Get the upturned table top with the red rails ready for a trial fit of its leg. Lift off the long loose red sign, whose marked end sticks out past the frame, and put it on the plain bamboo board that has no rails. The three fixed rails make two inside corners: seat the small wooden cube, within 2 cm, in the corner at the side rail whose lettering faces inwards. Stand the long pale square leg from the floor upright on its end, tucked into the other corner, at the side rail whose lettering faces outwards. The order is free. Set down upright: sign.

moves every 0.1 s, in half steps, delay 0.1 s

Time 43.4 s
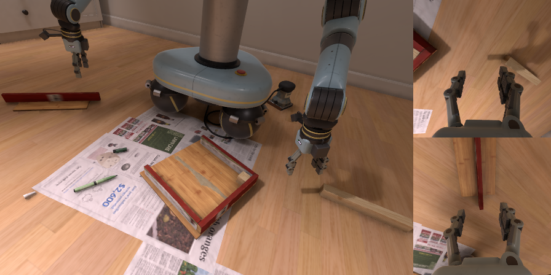C539 R371592459485598514478483596070e409488508 L585603346523597501596477514068e595509411

L586494496473432491500
L591496497471434494500
L595500496470436496500
L596506496472440497500
L588512496475448499500
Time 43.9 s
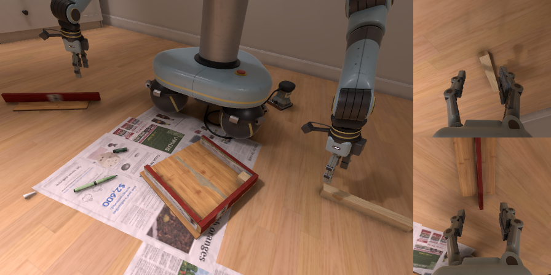C539 R371592459485598514478483596070e409488508 L608602345530595493569484570068e609500410

L563516497481462497500
L533518499487478499500
L510512499494490500500
L504506501
hold
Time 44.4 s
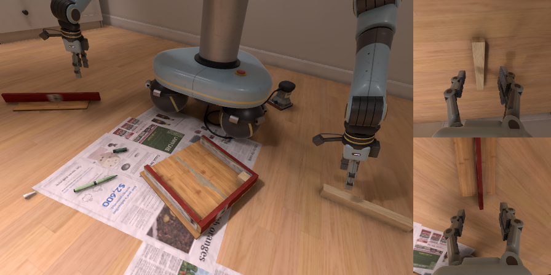C539 R371592459485598514478483596070e409488508 L619606345533594489549493587068e612498409

hold
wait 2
L497514497500498500500
L496530495500496500500
L496552493500496500500
L496566493500496500500
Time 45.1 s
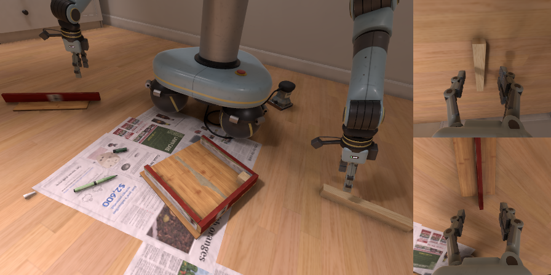C539 R371592459485598514478483596070e409488508 L619609344533594489548493587068e609500407

L496568495
L500560500500498500500
L502542501
L501524502
L500508500
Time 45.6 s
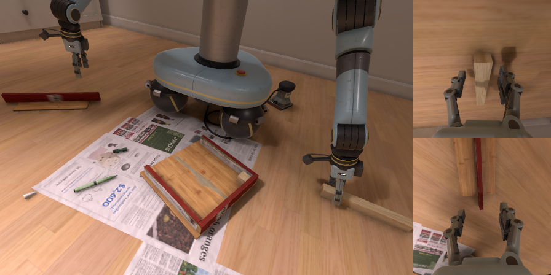C539 R371592459485598514478483596070e409488508 L619625343533594490546493588068e595509398

hold
hold
L500500500500500500460
L500500500500500500460
L500500500500500500460
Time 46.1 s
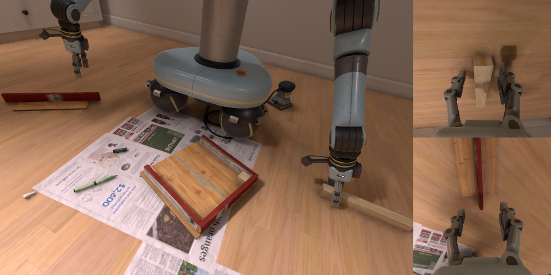C539 R371592459485598514478483596070e409488508 L619626343534594490546493588067e594509397

L500498500500500500460
L500498500500500500460
L500498500500500500467
hold
hold
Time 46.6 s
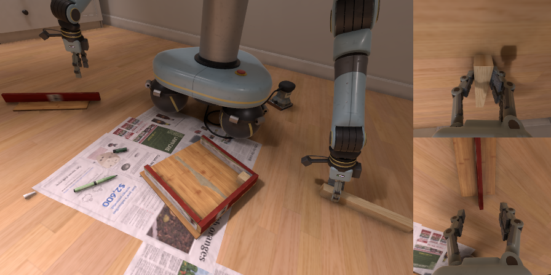C539 R371592459485598514478483596070e409488508 L619626343533594490546493588032e594509397

L502490499
L501474498
L499448496496498501500
L490428494491494507500
L462412492485488515500
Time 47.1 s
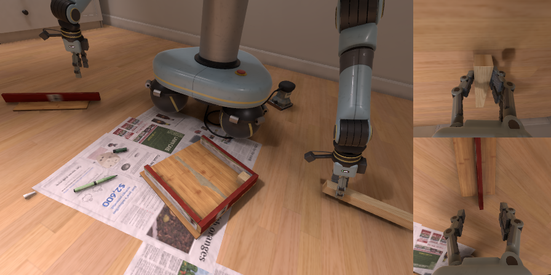C539 R371592459485598514478483596070e409488508 L619619343533594489545494589032e599507401

L434408487480484524500
L408414482474478532500
L393424481472474539500
L381432477471472546500
L375438477473470551500
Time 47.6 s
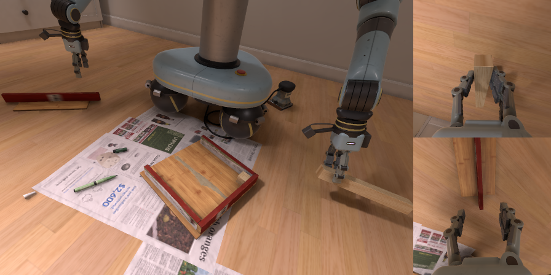C539 R371592459485598514478483596070e409488508 L598597339511596474526522594032e615495412

L375442477475468557500
L377444477477468558500
L379444478482470561500
L379442478484472563500
L380442480487472564500
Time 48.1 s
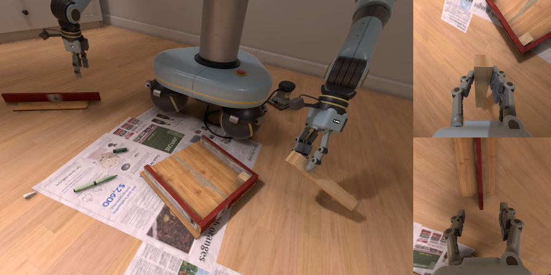C539 R371592459485598514478483596070e409488508 L567583334475585455484542589032e616493418

L380442480491474565500
L378440479494478566500
L375440477496482566500
L375442477499484563500
L376448475502488558500
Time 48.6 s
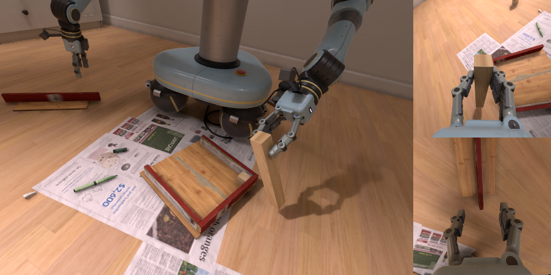C539 R371592459485598514478483596070e409488508 L535568329443558442446526580032e606500425

L381468477504492551500
L393492481504496543500
L424522488502498530500
L457542494502498520500
L485544498501498510500
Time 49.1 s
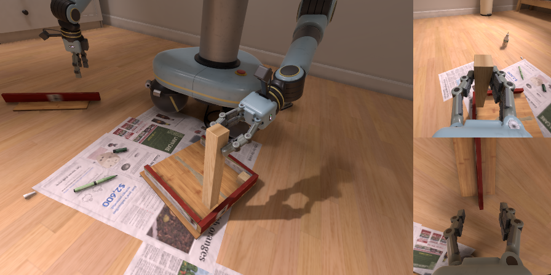C539 R371592459485598514478483596070e409488508 L510566324429536440436502577032e583511425

L496532499
L500518500
L500508500
L500502500
hold
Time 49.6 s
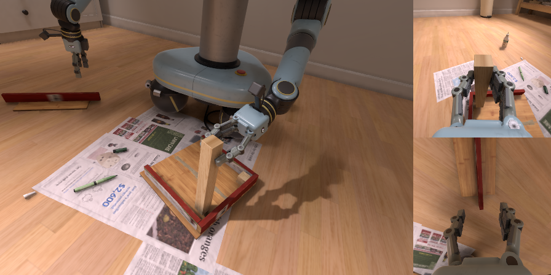C539 R371592459485598514478483596070e409488508 L509572324428534439436500577032e579513423

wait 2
L499500498
L500502494
L500504492501500502500
L500506492
L499506490500498500500
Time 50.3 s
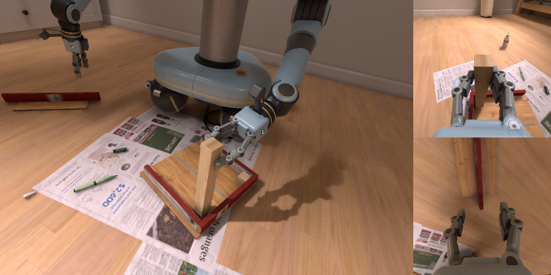C539 R371592459485598514478483596070e409488508 L509572323428534440436499576032e578514421

L499504490
L500504492502498499500
L500504492
L497504490
L497504490501500502500
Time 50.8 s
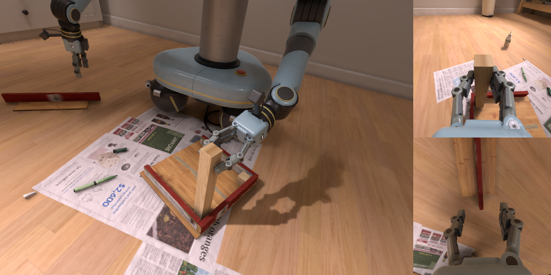C539 R371592459485598514478483596070e409488508 L509574320429534439435499576032e577514419

L499504490
L500504492
L500506494
L499508496
L499510498
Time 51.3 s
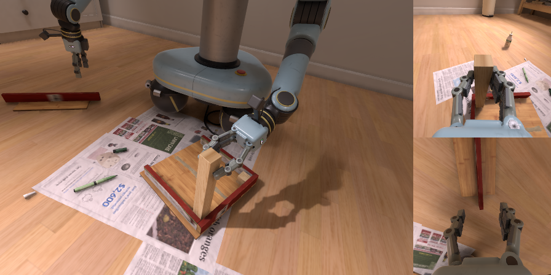C539 R371592459485598514478483596070e409488508 L508576318429534439435498576032e576515417

L498510501
L500510500
L500498500
hold
hold
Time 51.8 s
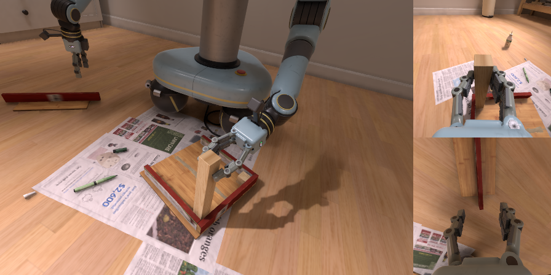C539 R371592459485598514478483596070e409488508 L508576318428534439435498576032e575515416

hold
hold
hold
L501500502
L501502502500500500530
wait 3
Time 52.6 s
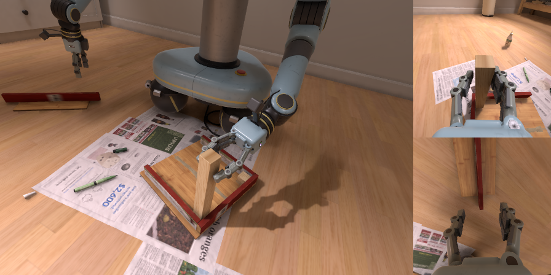C539 R371592459485598514478483596070e409488508 L508577318428534439435498576044e575515416

hold
hold
L502498501500500500515
L508492506
L518482514
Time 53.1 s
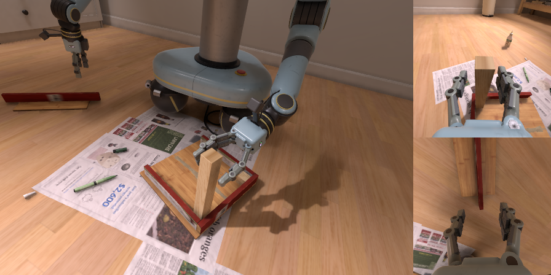C539 R371592459485598514478483596070e409488508 L508577318428534439435498576064e575515416

L532466524
L543452536
L546438539
L544432537
L533440528
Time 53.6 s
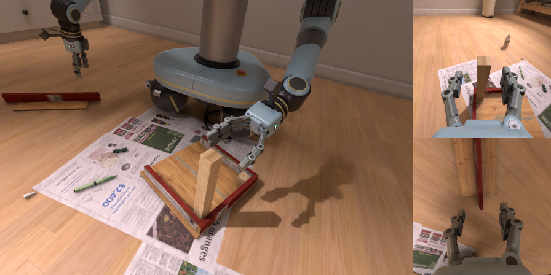C539 R371592459485598514478483596070e409488508 L517567325429535439435498576077e587510424

L519456517
L508476508
hold
hold
hold
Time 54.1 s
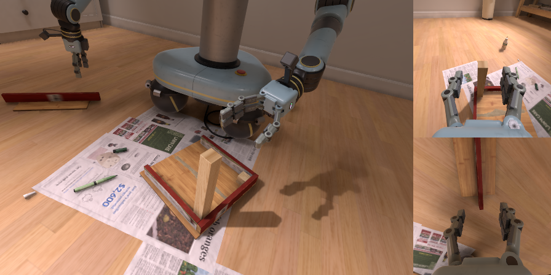C539 R371592459485598514478483596070e409488508 L522558330428534439435498576077e596504429

hold
hold
hold
hold
hold
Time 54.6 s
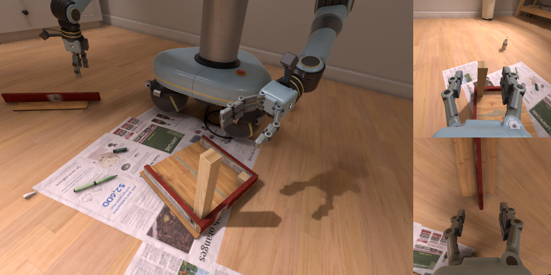C539 R371592459485598514478483596070e409488508 L521558330428534439435498576077e596505429

hold
hold
hold
hold
hold
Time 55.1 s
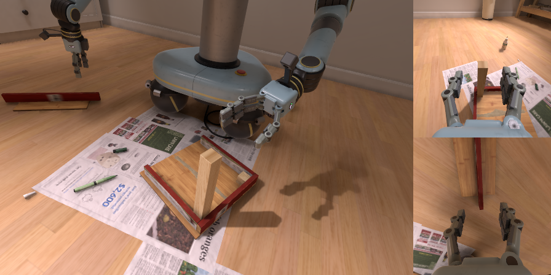C539 R371592459485598514478483596070e409488508 L521558330428534439435498576077e596505429

done
